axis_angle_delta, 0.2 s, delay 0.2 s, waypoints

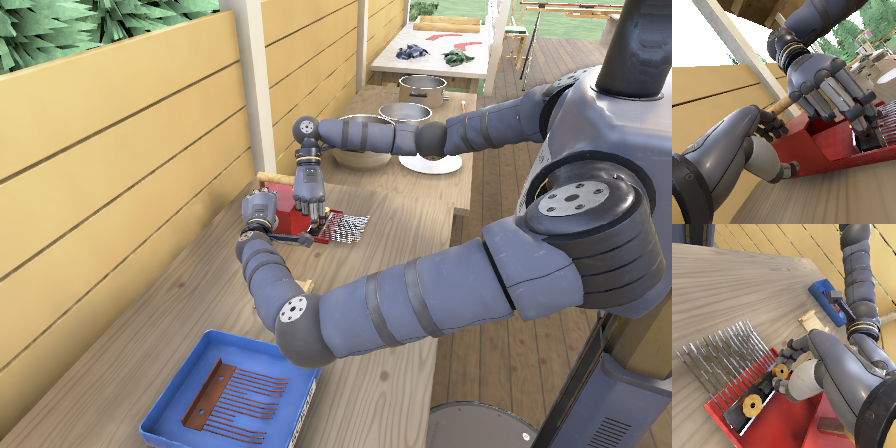R 560 -125 42, -1 2 -100, -49 87 2, 19, tips 15 29 124, 24 62 125, 6 63 125, -10 43 56, -22 42 51. L 657 -69 67, 35 -63 -69, -33 61 -72, 48, tips 15 -15 124, 21 -78 125, 4 -79 125, -13 -79 122, -28 -81 110. Base. Camera 157 630 628, 35 -74 -57, -91 -42 0

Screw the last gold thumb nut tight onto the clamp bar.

right position: 0.3 -0.1 -0.2; rotation: 0.01 0.00 -1.00 40.7; gripper: 0.4; thumb: 0.0 0.9 -0.2; index: 0.0 -0.4 -0.1; middle: 0.1 -0.5 -0.2; ring: 0.0 0.0 0.0; little: 0.1 0.0 0.0
left position: 0.1 0.1 -1.6; rotation: 0.70 0.69 0.19 2.2; gripper: 3.3; thumb: 0.0 0.0 0.0; index: 0.0 0.2 0.0; middle: 0.1 2.0 -0.4; ring: 0.0 0.0 0.0; little: 0.0 0.0 0.0
base: 0.0 0.0 0.0
